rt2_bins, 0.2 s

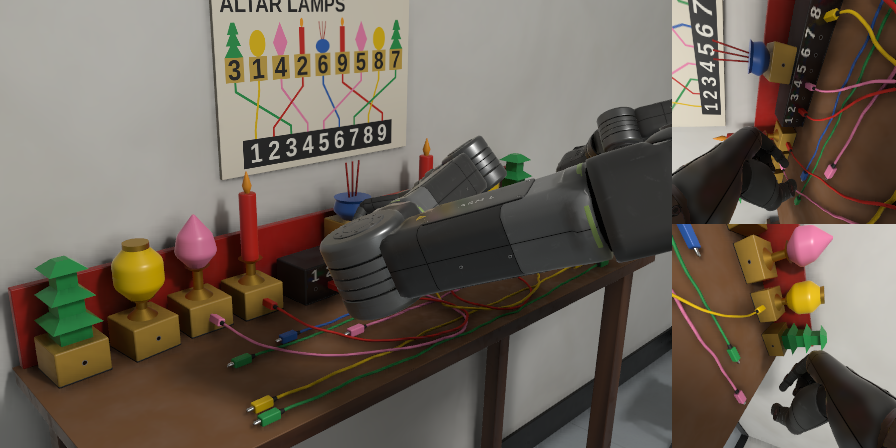R 507 -504 102, 4 -64 -77, 100 6 0, 9, tips 15 30 124, 15 64 125, 6 43 74, -10 41 66, -22 39 60. L 519 136 102, 9 64 -77, -99 13 0, 8, tips 15 -30 124, 15 -64 125, 6 -43 74, -10 -41 65, -22 -40 59. Base. Camera -154 809 469, 70 -64 -30, -68 -74 -1

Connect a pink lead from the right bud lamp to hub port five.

0 128 119 106 128 128 119 232 128 128 128 128 128 128 128 128 128 128 128 128 128 128 128 128 133 105 128 128 140 233 128 128 128 128 128 128 128 128 128 128 128 128 128 128 128 128 128 128
